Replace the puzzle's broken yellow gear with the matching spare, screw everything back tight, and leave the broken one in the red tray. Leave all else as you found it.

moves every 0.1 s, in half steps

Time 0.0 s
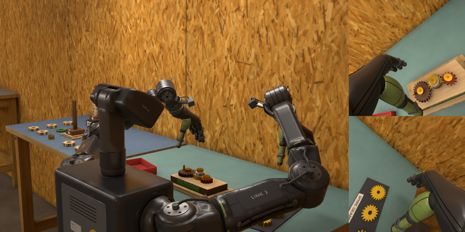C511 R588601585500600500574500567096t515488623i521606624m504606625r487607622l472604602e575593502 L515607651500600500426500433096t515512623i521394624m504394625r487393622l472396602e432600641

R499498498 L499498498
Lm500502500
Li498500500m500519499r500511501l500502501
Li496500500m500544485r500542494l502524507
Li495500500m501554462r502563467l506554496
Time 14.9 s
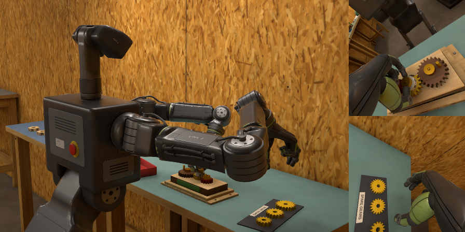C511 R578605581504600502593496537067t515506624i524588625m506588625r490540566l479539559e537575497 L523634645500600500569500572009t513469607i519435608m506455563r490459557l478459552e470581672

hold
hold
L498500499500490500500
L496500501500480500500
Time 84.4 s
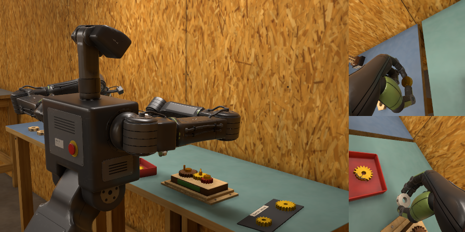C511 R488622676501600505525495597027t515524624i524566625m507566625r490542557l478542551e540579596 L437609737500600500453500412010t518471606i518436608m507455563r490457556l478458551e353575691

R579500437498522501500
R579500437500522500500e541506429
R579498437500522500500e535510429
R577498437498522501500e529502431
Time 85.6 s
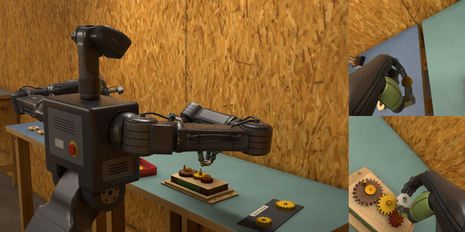C511 R528622645503600504560495580027t515524624i524566625m507566625r490542556l478542551e555580559 L437609737500600500453500412010t518471606i518436608m507455563r490457556l478458551e353575691

R499498496
R499498496
R493502498
R484506503
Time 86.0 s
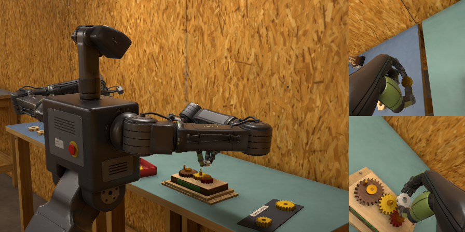C511 R527623646503600504560495580027t515524624i524566625m507566625r490542556l478542551e555580560 L437609737500600500453500412010t518471606i518436608m507455563r490457556l478458551e353575691

R478512504
R478516504
R485520500
R495520497
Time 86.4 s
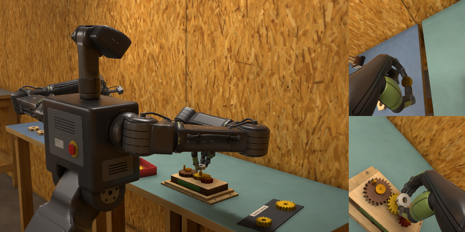C511 R523627647503600504560495580027t515524624i524566625m507566625r490542556l478542551e554582563 L437609737500600500453500412010t518471606i518436608m507455563r490457556l478458551e353575691

R499522496
R499522496
R499518498
R501514498
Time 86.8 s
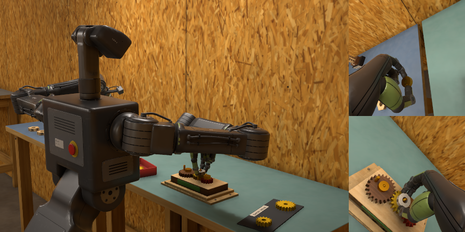C511 R523632647503600504560495580027t516524624i524566625m507566625r490542556l478542551e554585563 L437609737500600500453500412010t518471606i518436608m507455563r490457556l478458551e353575691

R501508498
hold
hold
Rt501506499i499497500m500497499 L511500486500494500500
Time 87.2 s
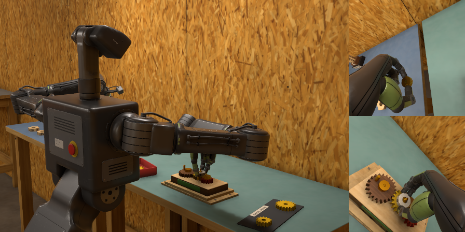C511 R523632647503600504560495580027t516524624i524566625m507566625r490542556l478542551e554585563 L437609737500600500453500412010t518471606i518436608m507455563r490457556l478458551e353575691

R499498498t500499500i500499500m500499500 L524502470500488500500
R499484496t500498500i500502500m500502500 L545506447500478500500
R501468496t500496500i500504500m500504500 L558510430500470500500
R509450489500502500500t500494500i500508500m500509500r500499502l500499501 L566512420501466502500e577436542
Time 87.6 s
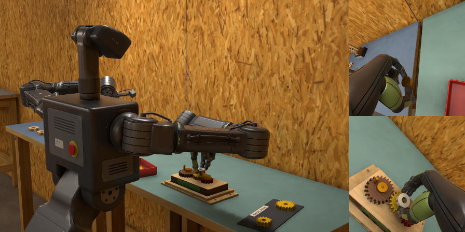C511 R523628646502600504560496580034t516521624i524569625m507570625r490542556l478542551e554584563 L448612725500600500470500405010t518471606i518436608m507455563r490457556l478458551e360569696

R518442476500506500500t500496500i500507500m500507500r500497503l501497503 L569512417499464502500e601426543
R536454452500510500500t500499500r500499506l500498505 L570510419498464501500e617428536
R554470430500516500500r500500504l500499503 L568512419500464500500e631438527
R563476418500518500500r500499503l500500502 L569512417500464500500e643448518
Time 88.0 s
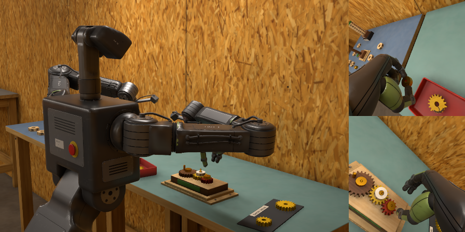C511 R533619635503600504567495574042t516518624i524575625m507575625r490540562l478539555e556578552 L463615707499600500497500400010t518471606i518436608m507455563r490457556l478458551e386554704

R565476418500518500500r500500502l501500502 L571512416500464500500e648462506
R565478418500520500500r500500502 L570512419498464501500e648474491
R565478418500520500500r500500502 L570512419498462501500e644484480
R564476420500518500500r500500502l500500502 L570512419500464500500e638490467
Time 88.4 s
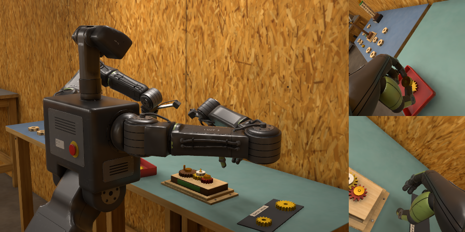C511 R548615617503600503577495563042t516519624i524575625m507575625r490540564l479539557e554576530 L479618689499600500524500403010t518471606i518436608m507455563r490457556l478458551e418547703

R564478420500518500500r500500502 L570514419500464500500e631482450
R562478421500518500500l500500502 L568512421500464500500e622474434
R562476421499520498500 L568512421499464498500e612482427
R562476421498520499500 L568512421499466498500e600506430
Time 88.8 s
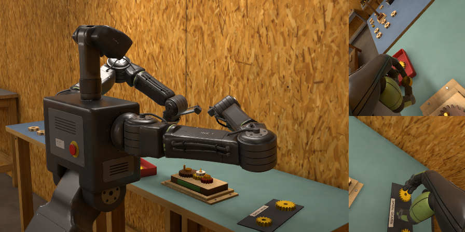C511 R562610599504600503586495551042t516519624i524575625m507575625r490540566l479539559e547574511 L494622671500600500550500413010t518471606i518436608m507455563r490457556l478458551e446543689

R562476423498518501500 L568514421500466500500e593526433
R561478425500518500500 L569514423500464500500e584538433
R556478429500518500500 L567514424500464500500e578540426
R540482446499512498500 L565512424499466498500e569512404
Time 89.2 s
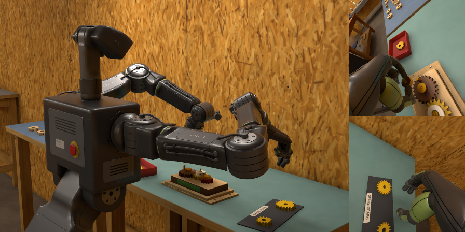C511 R576606583504600502592496539042t516519624i524575625m507575625r490540566l479539560e539574499 L510625653499600500572501430010t518471606i518436608m507455563r490457556l478458551e465551673

R524488468499508498500 L560510430499470498500e558492389
R510492484 L547506448499476498500e542500410
L530504468499484498500e525510444
R495498504 L511502486e511508474
